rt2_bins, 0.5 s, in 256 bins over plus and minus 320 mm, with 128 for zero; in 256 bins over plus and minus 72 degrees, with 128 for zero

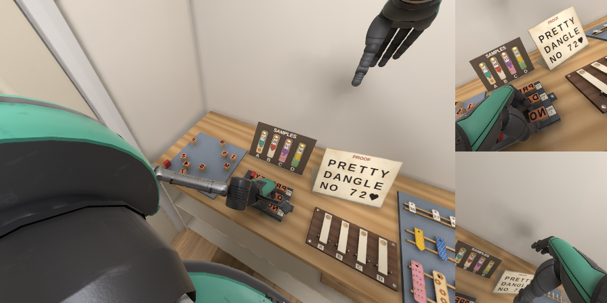R 552 52 1225, 0 0 -100, 100 0 0, 96, tips 15 -12 123, 21 106 124, 4 106 125, -13 107 122, -28 104 102. L 366 108 839, 4 -26 -96, -99 -13 0, 10, tips 15 -28 124, 16 -62 125, 6 -45 62, -10 -42 56, -22 -42 51. Base. Head 37 46. Camera 83 49 1390, 52 42 -74, 60 -80 -3

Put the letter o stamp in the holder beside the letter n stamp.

0 128 128 128 128 128 128 0 128 128 128 128 128 128 128 128 128 128 128 128 128 128 128 128 128 127 128 128 128 222 128 134 130 127 122 130 128 128 128 128 128 128 128 128 128 128 128 128 128 128
